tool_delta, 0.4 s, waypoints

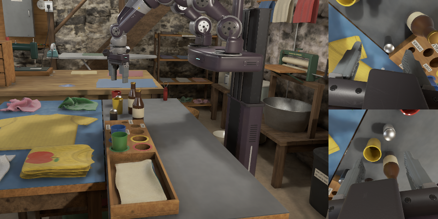R -246 276 1626, 0 100 0, 54 0 84, 72. L -206 276 1444, 1 100 0, 73 -1 -68, 75. Base. Camera 486, 1 28 96, 100 -3 0

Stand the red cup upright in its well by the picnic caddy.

R500500500500500500500 L500500500500500500500 B501414501
